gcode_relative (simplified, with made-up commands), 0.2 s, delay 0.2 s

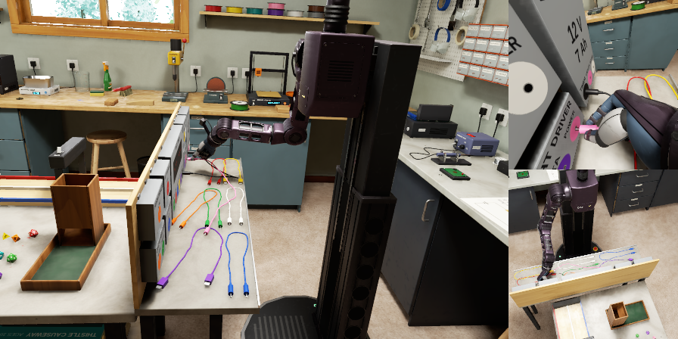R 463 -357 80, 72 17 -67, -10 -94 -34, 1, tips 8 28 105, 14 46 106, 6 38 53, -9 36 47, -18 35 43. Base. Camera 355 1063 611, -9 -92 -38, -100 8 6

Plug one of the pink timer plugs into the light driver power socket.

G91 G1 X-3.5 Y0.6 Z-0.1 A0.3 B-0.4 C1.9 S0.0
